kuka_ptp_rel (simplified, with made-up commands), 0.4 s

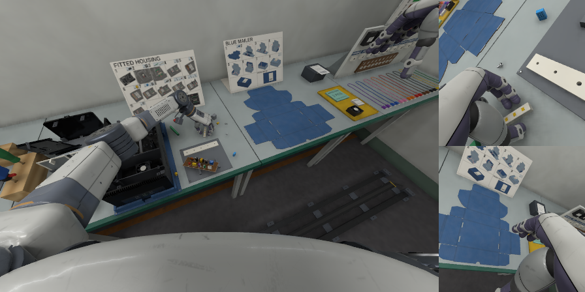R joints 0 119 21 106 -72 65 -154, 487 -391 451, 0 0 -100, 100 0 0, 96, tips 15 -12 123, 21 106 124, 4 106 125, -13 107 122, -28 104 102. L joints 64 16 -72 42 102 -67 -78, 645 78 9, 0 0 -100, 2 100 0, 27, tips 15 -25 124, 24 -68 125, 6 -68 125, -10 -40 66, -22 -39 60. Torso joints 679. Base. Head 0 54. Camera 122 0 614, 58 0 -81, 0 -100 0

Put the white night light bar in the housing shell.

L: PTP_REL {A1 0.01, A2 -0.05, A3 0.00, A4 -0.08, A5 0.00, A6 -0.01, A7 -0.02}
L: GRIP(11.1)
L: SET_thumb({thumb_x -0.1, thumb_y -6.2, thumb_z 0.2})
L: SET_index({index_x 0.0, index_y 6.8, index_z 0.1})
L: SET_middle({middle_x 0.0, middle_y 5.5, middle_z 0.0})
